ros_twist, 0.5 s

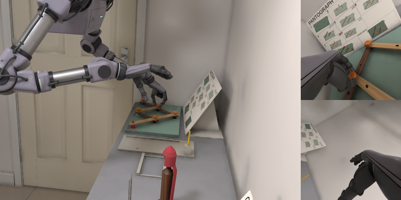R 351 -149 346, 70 8 -71, 60 48 64, 96, tips 15 -12 123, 26 105 124, 5 106 125, -16 106 122, -40 102 103. L 317 497 62, -1 0 -100, -98 -20 1, 17, tips 15 -31 124, 22 -63 125, 5 -63 125, -12 -43 57, -28 -40 51. Base. Camera 444 -1348 690, -9 95 -31, 99 11 6

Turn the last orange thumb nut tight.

right_twist: {linear: {x: 0.000, y: 0.000, z: 0.000}, angular: {x: 0.00, y: 0.00, z: 0.00}}
right_gripper: {position: 0.096}
right_thumb: {thumb_x: 0.000, thumb_y: 0.000, thumb_z: 0.000}
right_index: {index_x: 0.000, index_y: 0.000, index_z: 0.000}
right_middle: {middle_x: 0.000, middle_y: 0.000, middle_z: 0.000}
right_ring: {ring_x: 0.000, ring_y: 0.000, ring_z: 0.000}
right_little: {little_x: 0.000, little_y: 0.000, little_z: 0.000}
left_twist: {linear: {x: -0.001, y: 0.001, z: -0.001}, angular: {x: -0.02, y: -0.01, z: -0.79}}
left_gripper: {position: 0.002}
left_thumb: {thumb_x: -0.001, thumb_y: -0.003, thumb_z: -0.001}
left_index: {index_x: 0.000, index_y: 0.000, index_z: 0.000}
left_middle: {middle_x: 0.000, middle_y: 0.002, middle_z: 0.000}
left_ring: {ring_x: 0.000, ring_y: 0.000, ring_z: 0.000}
left_little: {little_x: 0.000, little_y: 0.000, little_z: 0.000}
cmd_vel: {linear: {x: 0.000, y: 0.000}, angular: {z: 0.000}}
